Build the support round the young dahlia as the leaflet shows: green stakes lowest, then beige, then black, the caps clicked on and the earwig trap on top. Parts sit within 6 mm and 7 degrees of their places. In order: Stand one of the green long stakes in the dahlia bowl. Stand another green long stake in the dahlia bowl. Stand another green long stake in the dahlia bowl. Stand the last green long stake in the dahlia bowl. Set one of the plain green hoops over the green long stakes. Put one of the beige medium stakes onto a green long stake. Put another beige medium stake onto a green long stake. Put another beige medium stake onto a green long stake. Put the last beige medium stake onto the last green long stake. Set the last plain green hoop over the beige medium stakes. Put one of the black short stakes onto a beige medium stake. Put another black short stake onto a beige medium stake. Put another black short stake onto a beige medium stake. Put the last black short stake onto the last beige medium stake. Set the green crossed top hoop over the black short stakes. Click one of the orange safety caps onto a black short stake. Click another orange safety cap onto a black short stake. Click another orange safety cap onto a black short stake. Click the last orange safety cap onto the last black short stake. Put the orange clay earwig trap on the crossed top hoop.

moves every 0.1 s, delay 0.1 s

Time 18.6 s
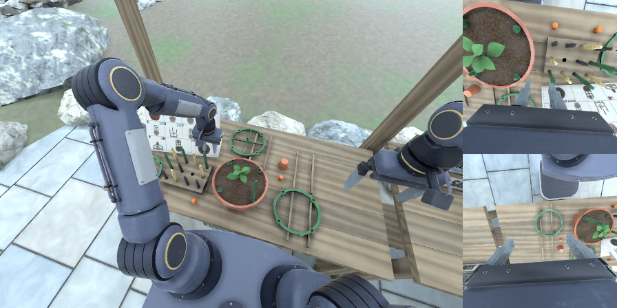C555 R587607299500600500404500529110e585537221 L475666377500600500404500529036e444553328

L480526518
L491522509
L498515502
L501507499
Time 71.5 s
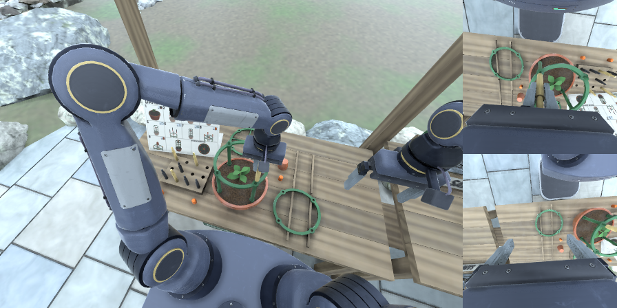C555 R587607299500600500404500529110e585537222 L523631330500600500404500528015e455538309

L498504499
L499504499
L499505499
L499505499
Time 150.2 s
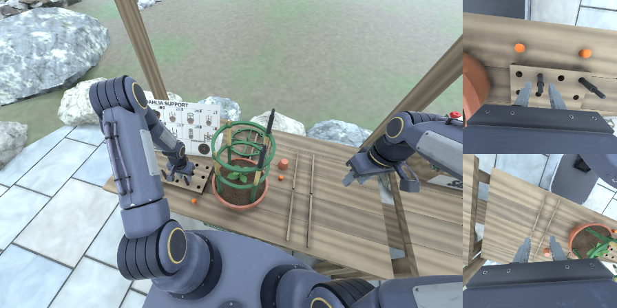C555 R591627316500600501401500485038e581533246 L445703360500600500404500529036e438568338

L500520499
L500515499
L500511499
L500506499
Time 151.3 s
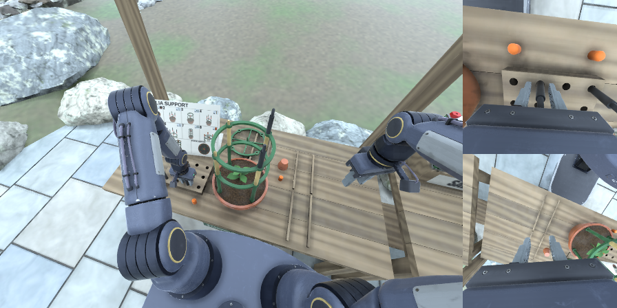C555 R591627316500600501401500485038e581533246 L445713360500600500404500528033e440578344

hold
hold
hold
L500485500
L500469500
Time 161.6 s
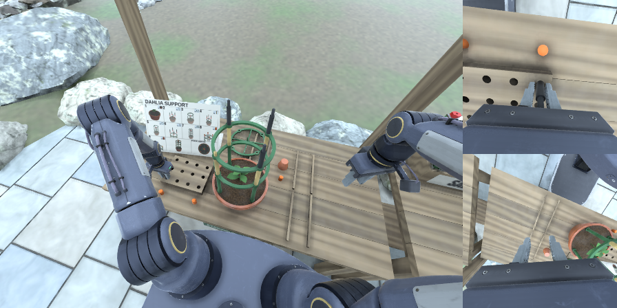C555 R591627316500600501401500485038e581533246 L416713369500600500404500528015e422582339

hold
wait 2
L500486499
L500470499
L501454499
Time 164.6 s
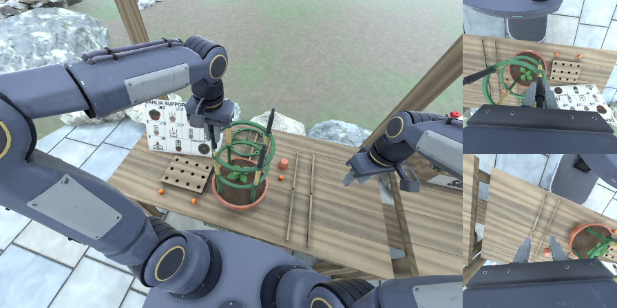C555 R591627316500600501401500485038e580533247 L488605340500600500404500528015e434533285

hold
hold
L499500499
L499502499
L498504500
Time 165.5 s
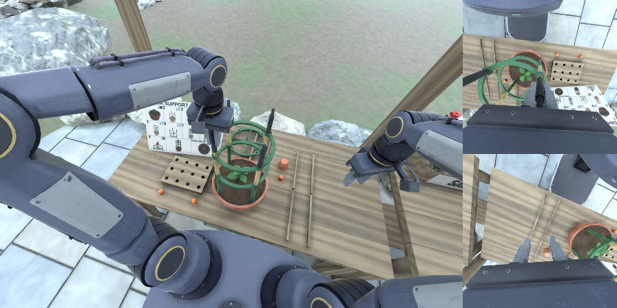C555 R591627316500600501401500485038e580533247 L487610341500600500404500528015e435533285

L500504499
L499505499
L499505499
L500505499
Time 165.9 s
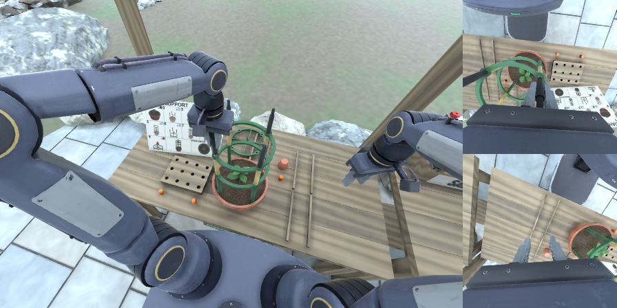C555 R591627316500600501401500485038e580533247 L487612340500600500404500528015e435533286

L500504499
L499504499
L499504499
hold
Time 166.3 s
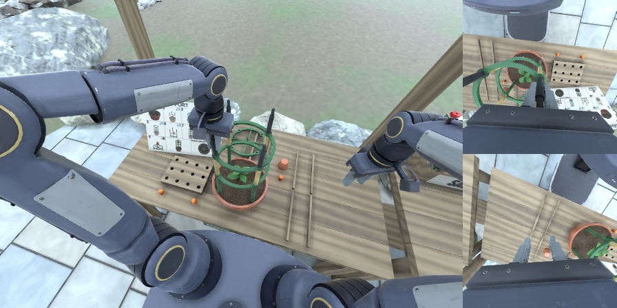C555 R591627316500600501401500485038e580533247 L487614340500600500404500528015e435533287

hold
L500501499500500500521
hold
hold
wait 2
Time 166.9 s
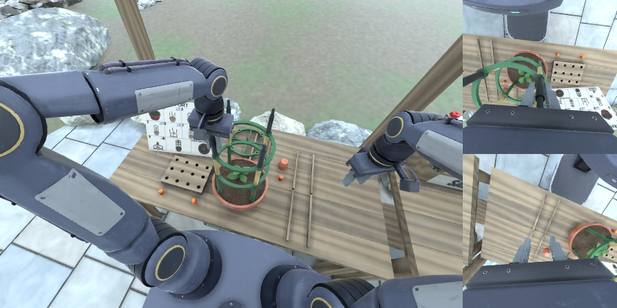C555 R591627316500600501401500485038e580533247 L487615341500600500404500528027e435533287

hold
hold
hold
L500486499
L499472499
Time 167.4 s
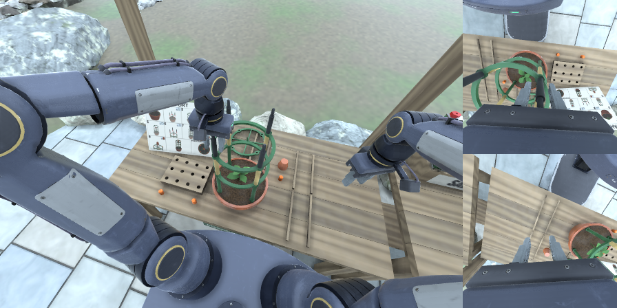C555 R591627316500600501401500485038e580533247 L487615340500600500404500528036e435533287

L499462499
L499460498
L498469494
L494481488
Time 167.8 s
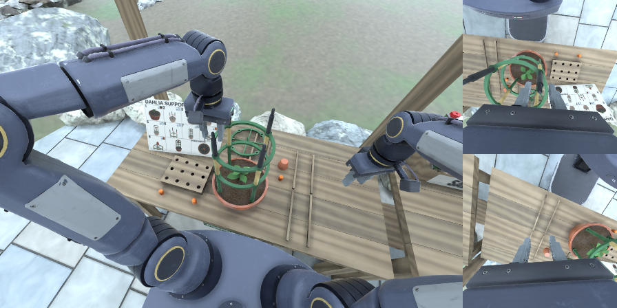C555 R591627316500600501401500485038e580533247 L487600340500600500404500528036e434533284

L487497475
L481510463
L478519457
L478522459500500500500
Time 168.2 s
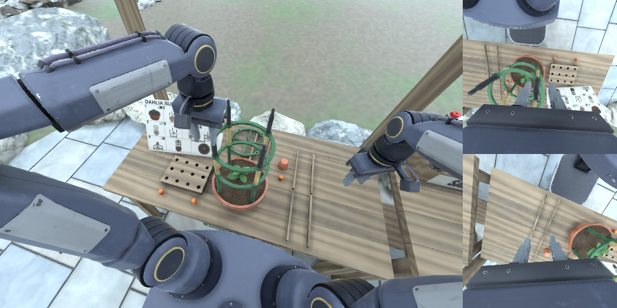C555 R591627316500600500401500485038e580533246 L483597332500600500404500528036e427534274

L484521470
L491517482
L496510491
hold
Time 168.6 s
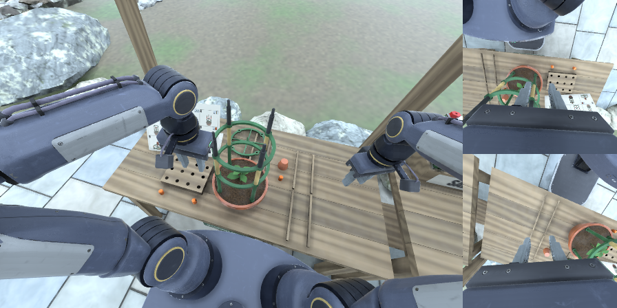C555 R591627316500600501401500485038e581533247 L475607317500600500404500528036e421537262

hold
hold
B502497504
B508490516
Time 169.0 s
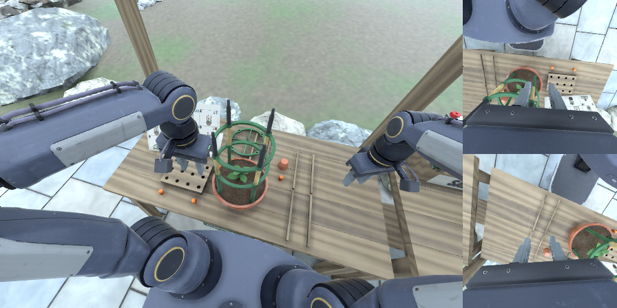C555 R591627316500600501401500485038e580533247 L475608317500600500404500528036e420538261

B516481532
B524471548
B530465558
B533463562
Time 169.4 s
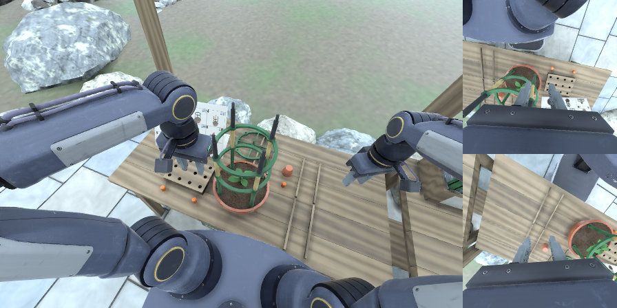C555 R592627316500600501401500485038e579533244 L475608317500600500404500528036e419538263

B533462564
B531464561
B526469552
B519478538
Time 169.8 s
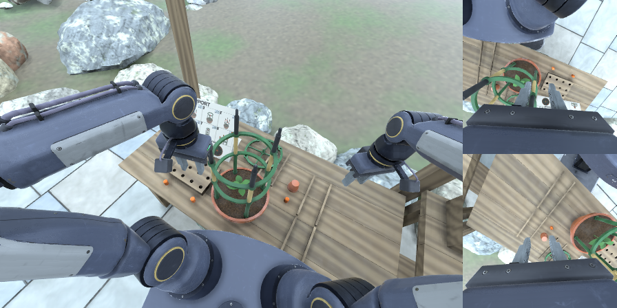C555 R591627316500600501401500485038e580533247 L475608317500600500404500528036e420538261

B510489519
hold
hold
hold
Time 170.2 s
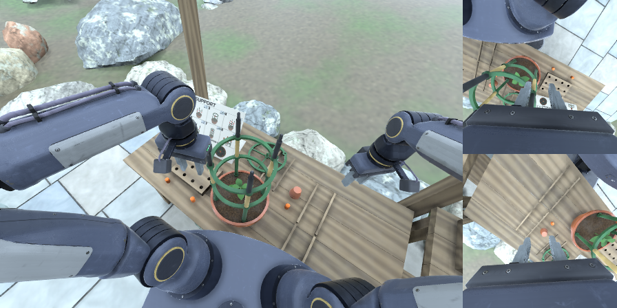C555 R591627316500600500401500485038e580533246 L474608316500600500404500528036e420538261

hold
hold
hold
hold
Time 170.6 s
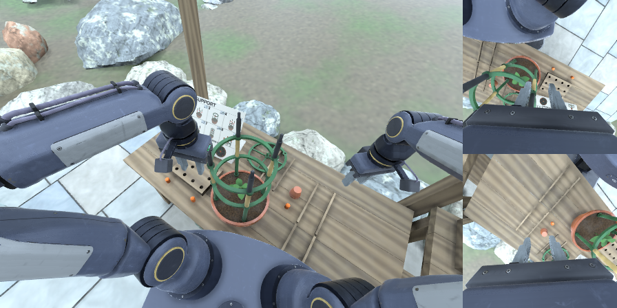C555 R591627316500600501401500485038e580533247 L475608317500600500404500528036e420538261

R496499507500505500500 L490494501
R492502518500511499500 L478489504
R486513531500517499500 L462490508
R483524540500522499500 L450495511
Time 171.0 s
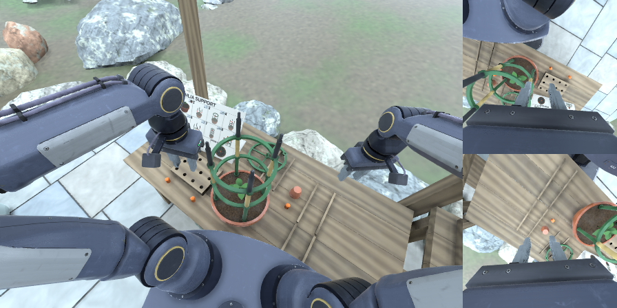C555 R589628322501600500400501496038e580533251 L468605318500600500404500529036e419538259

R480530546499526499500 L444498513
R480533548500528499500 L442499513
R480534548500528499500 L444500512
R480534547500527499500 L448500510
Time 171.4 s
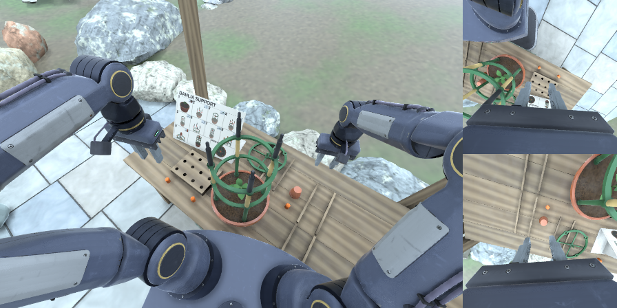C555 R581642342502600498407503536038e573538275 L444604324501600500404501528036e419540250

R481535546500526498500 L461499507
R482537544501526498500 L474499504
R482541543501525499500 L486499502
R483544540501523499500
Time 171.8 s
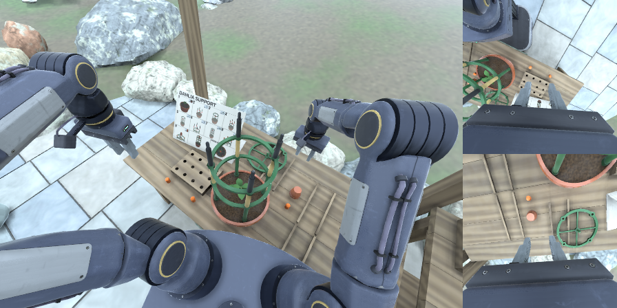C555 R573658362504600496428505569038e563552299 L429604327501600500404501528036e420540249

R486547536500521499500
R488551531500519500500
R490555525501515500500
R492557519501511500500
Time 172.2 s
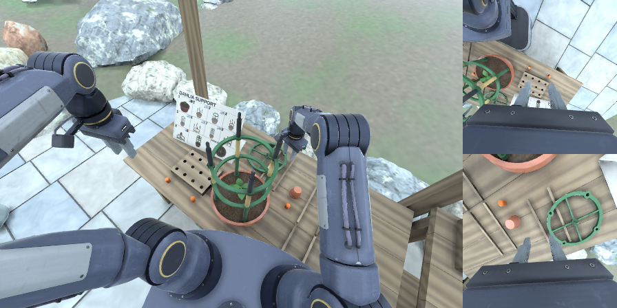C555 R566680378503600494452507587038e556574315 L428604327500600500404500528036e421540249

R496551512501507500500
R499543505
R501530501501501500500
R501519500
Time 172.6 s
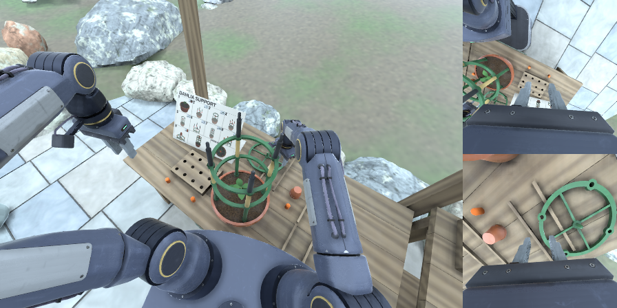C555 R564702382503600494460507591038e555595323 L428604327500600500404500528036e420540249

R501508500
R501502499501500500500
hold
hold
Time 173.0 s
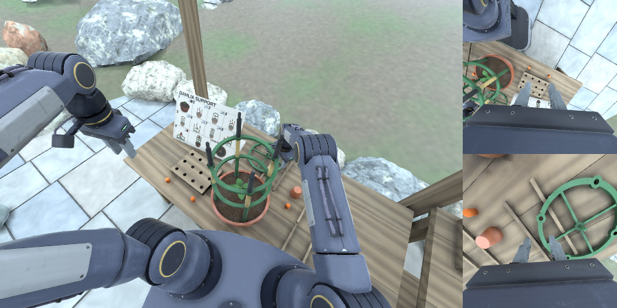C555 R564705382503600495460506591038e555599324 L428604327500600500404500528036e421540249

hold
R500499499
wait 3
R501511499500500499500
R501523499500500498500
R501527498500500498500 L501500499
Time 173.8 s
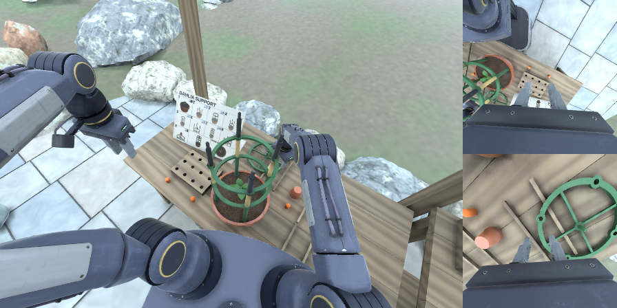C555 R564707383504600495460506591038e555600324 L428604328500600500404500528036e421540250

R501523499500500498500
R501519499
R500514499
R500506499
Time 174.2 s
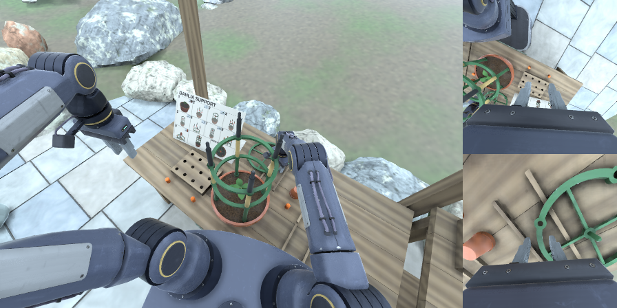C555 R564718382506600494460508591038e554610325 L428604328500600500404500528036e421540250

hold
R501499499
R501499499501500500462
hold
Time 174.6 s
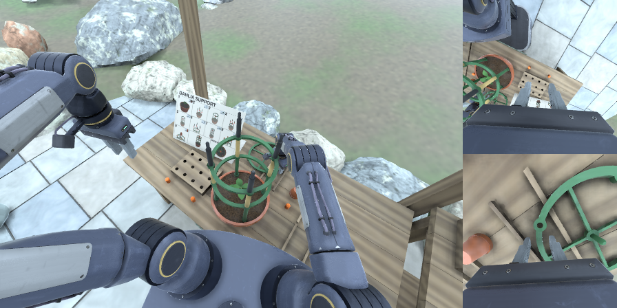C555 R564720382506600494460508591038e554612325 L428604327500600500404500528036e421540250

R500499499500500500500
hold
hold
hold
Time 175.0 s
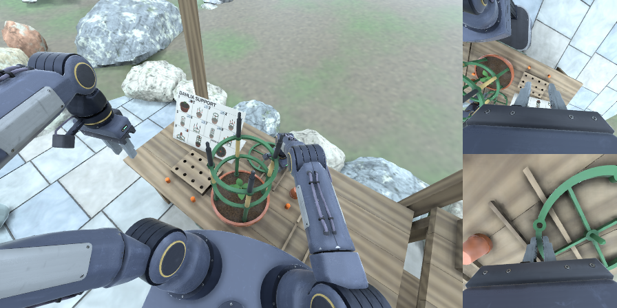C555 R564720382506600495460508592012e554612325 L428604328500600500404500528036e421540250

hold
hold
R500486499
R500469499
R500452500
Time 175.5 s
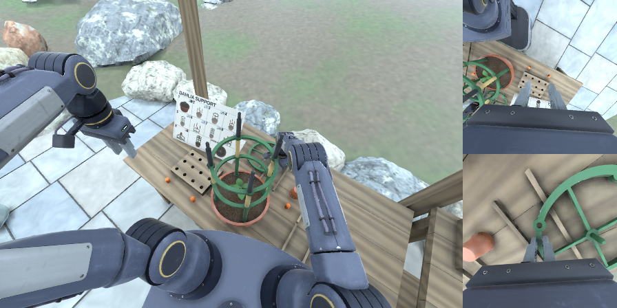C555 R564716382507600494460508592011e554610325 L428604327500600500404500528036e420540249

R500442499 L501499498
R500438498
R500435498
R499436497
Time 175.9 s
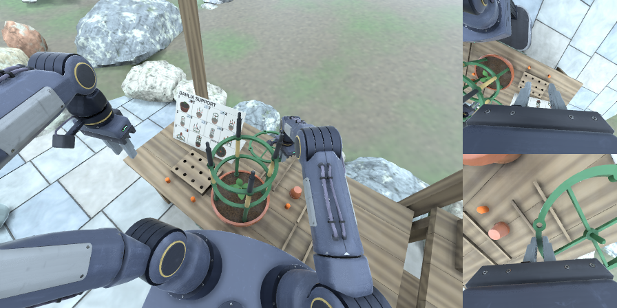C555 R564690382507600495460507592011e553590322 L428604327500600500404500528036e421540249

R498437496
R498438495
R498437495e496468482
R497438494
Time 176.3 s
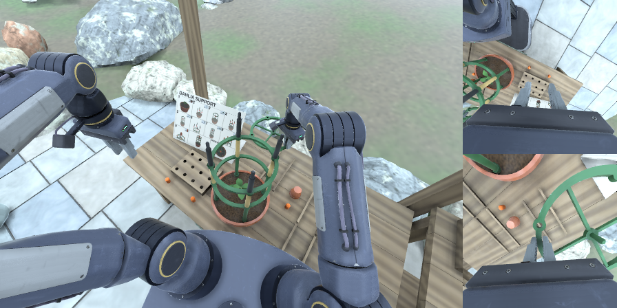C555 R563663380507600495460508592011e552572314 L428604327500600500404500528036e421540250

R496436492
R496437490
R495437489
R493439487
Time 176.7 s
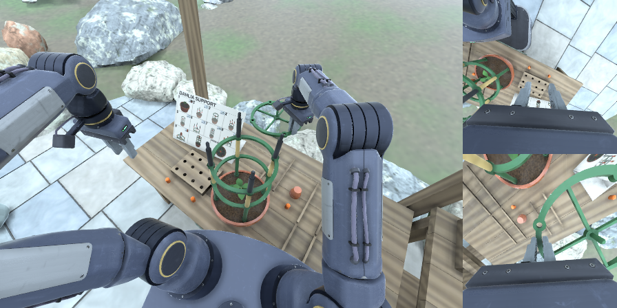C555 R561635377507600495461508592011e551559306 L428604327500600500404500528036e421540250

R492438485501500501500
R490440481
R488442478
R485446473
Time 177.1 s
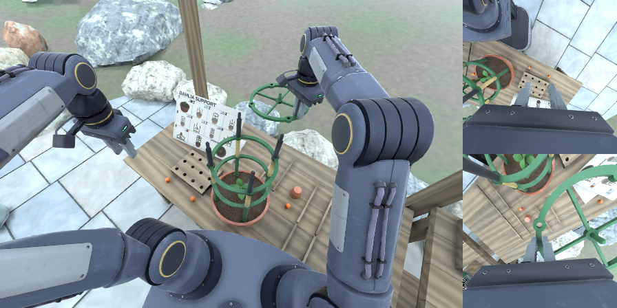C555 R557609370506600495460507592011e551549296 L428604328500600500404500528036e421540250

R482450467501500501500
R477459459
R473470453501501502500
R471484449
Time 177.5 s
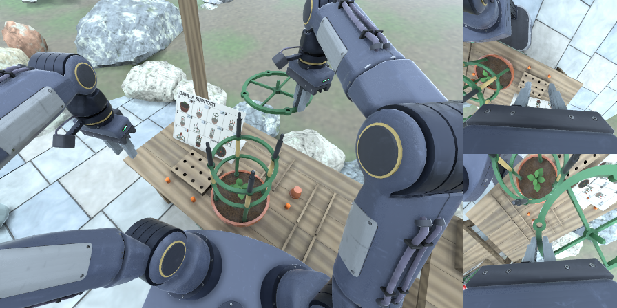C555 R548589355505600497461505592011e550539281 L428604328500600500404500528036e421540250

R470494446501500502500
R468498444
R468499444501500502500
R469501446e514493459
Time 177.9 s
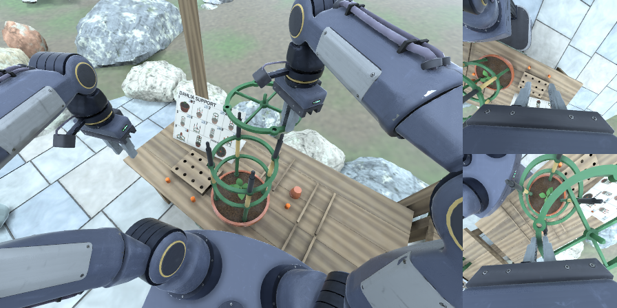C555 R534586332503600498461503592011e553531260 L428604328500600500404500528036e421540250

R472503450501500502500
R479509463
R488514477
R495516490
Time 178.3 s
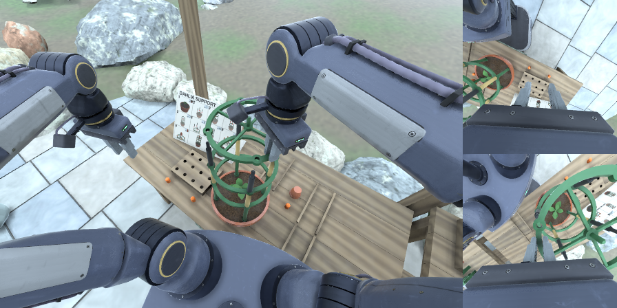C555 R523590313501600500461501592011e560529246 L428604328500600500404500528036e421540250

R498514497
R500508499
hold
R501499500
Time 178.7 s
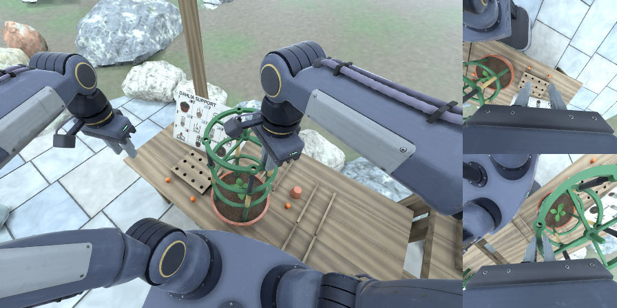C555 R522595312501600499461501592011e560529245 L428604328500600500404500528036e421540250

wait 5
R501500499
hold
R501499499
hold
R502499500
R503500500501500501500
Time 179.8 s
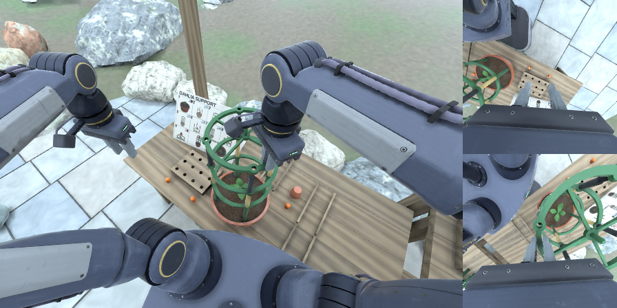C555 R522595312501600499461501592011e560529245 L428604328500600500404500528036e421540250

hold
R502501499
hold
hold
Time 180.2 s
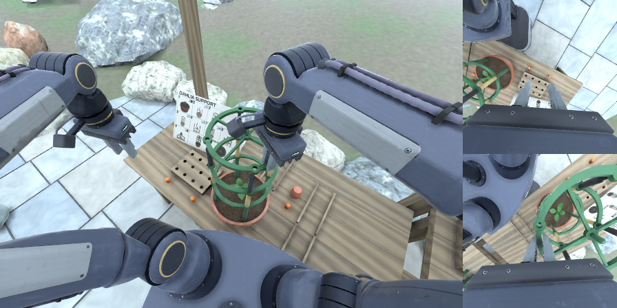C555 R522595312500600500461500592011e561529244 L428604328500600500404500528036e421540250

R500500499
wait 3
R501500499
R501501500
R500503500
R500504499
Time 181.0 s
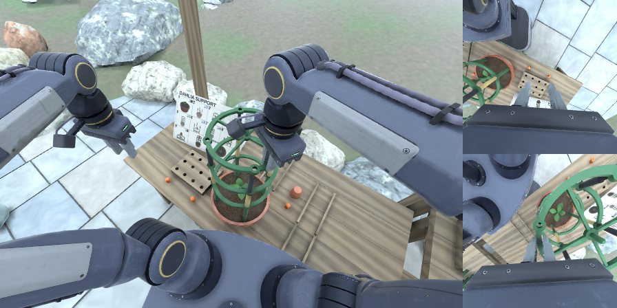C555 R522596312500600500461500592011e561529245 L428604328500600500404500528036e421540250

R501504499
R501504499
R501504499
R501505499
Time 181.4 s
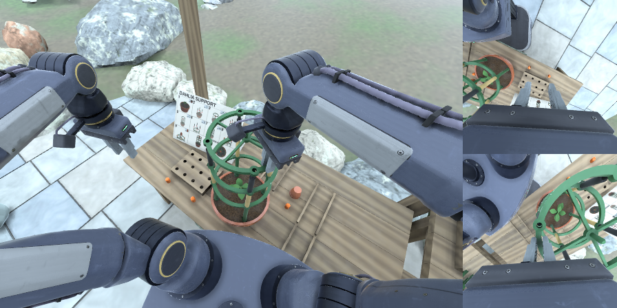C555 R522598312500600500461500592011e561529245 L428604328500600500404500528036e421540250

R500505499
R500504500
R501504500
R501505499
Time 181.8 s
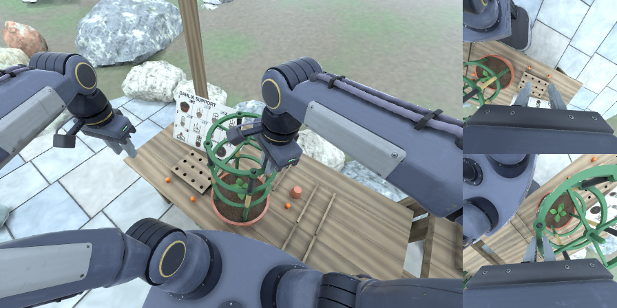C555 R522600312500600500461500592011e560529245 L428604328500600500404500528036e421540250

R501505499
R501504499
R501504499
R500505499
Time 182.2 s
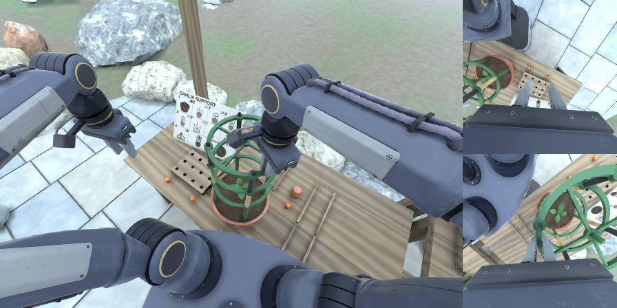C555 R522603312500600500461500592011e560529245 L428604328500600500404500528036e421540250

R500503499
R501501499
hold
hold
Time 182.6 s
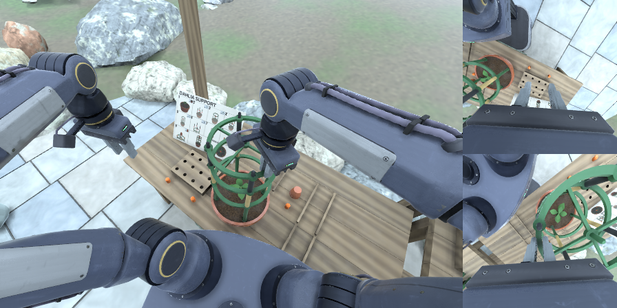C555 R522604312500600500461500592011e560529246 L428604328500600500404500528036e421540250

hold
hold
R501499499
hold
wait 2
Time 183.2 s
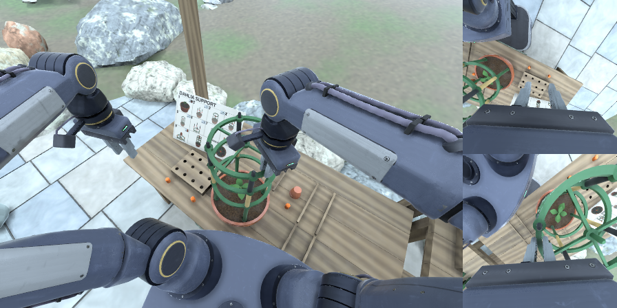C555 R522604312500600500461500592011e560529245 L428604328500600500404500528036e421540250

R500500499500500500527
hold
hold
hold
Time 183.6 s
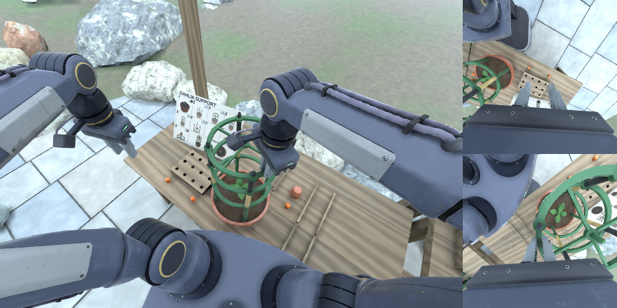C555 R522604312500600500461500592011e560529246 L428604328500600500404500528036e421540250

hold
hold
hold
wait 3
R503490500500499500508
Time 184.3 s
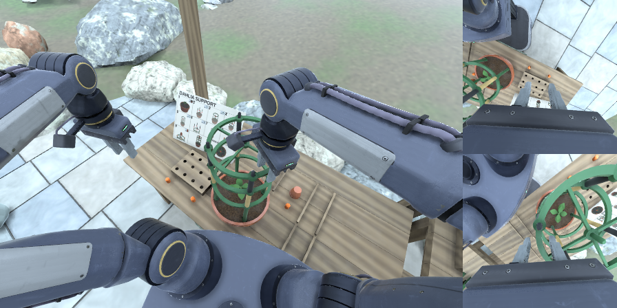C555 R522604312500600500461500592038e560529246 L428604328500600500404500528036e421540250

R508482502500496500500
R523483509500488500500
R538490515500479500500
R550495521500473500500
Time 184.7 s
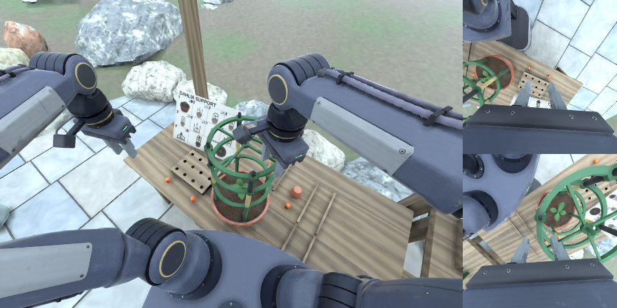C555 R527598314500600500453500588046e562529245 L428604328500600500404500528036e421540250

R555500523501470500500
R551513521501472500500
R546526518500475500500
R535541514500481499500
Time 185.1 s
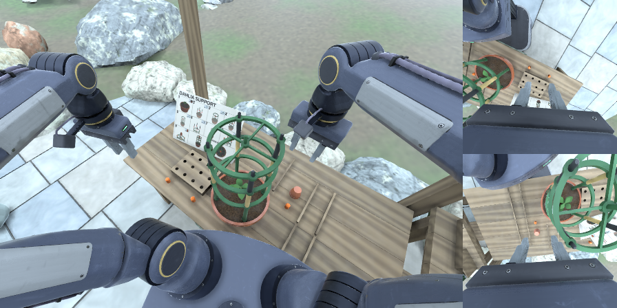C555 R549600324500600500421499561046e567530248 L428604328500600500404500528036e421540250

R527552511501485499500
R519557507501489500500
R515560505500492500500
R511560504500494500500e490507534
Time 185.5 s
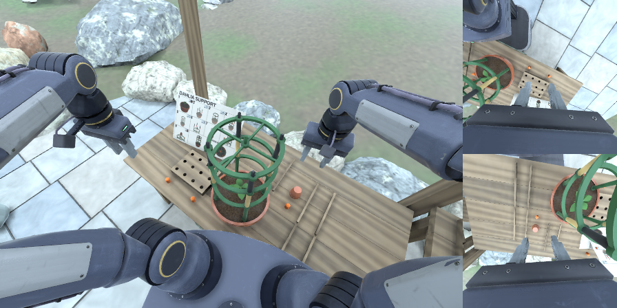C555 R562621329500600500408500540046e567531257 L428604328500600500404500528036e421540250

R509560503501495500500
R507560502501496500500
R506562502501497500500
R504563501501498500500
